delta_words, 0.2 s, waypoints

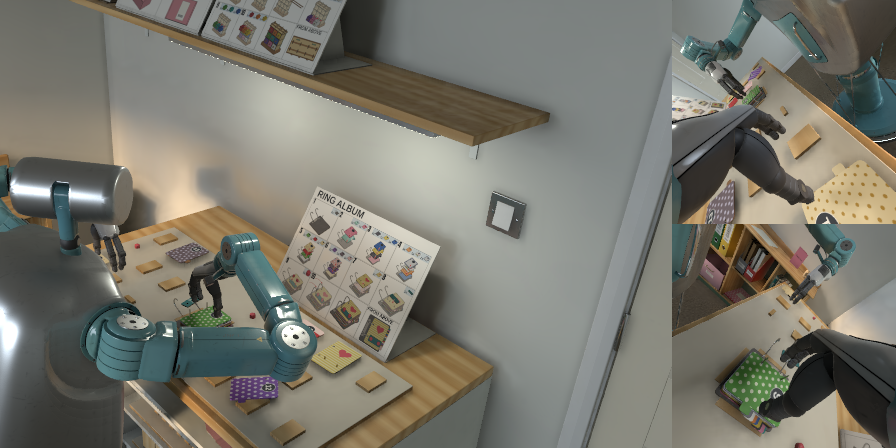R -238 927 1396, -1 100 1, -70 -2 71, 67, tips 15 6 125, 21 88 126, 4 87 125. L -535 943 1604, 1 100 -1, -70 1 72, 89, tips 15 5 124, 21 -99 126, 4 -98 125. Base. Camera 1005, 3 44 90, 100 -8 0

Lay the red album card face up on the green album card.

R right 0 close 1t500501499i500500500m500500500 L left 42 down 8 away 29 tipaway 0 open 1t500500500i500500500m500500500
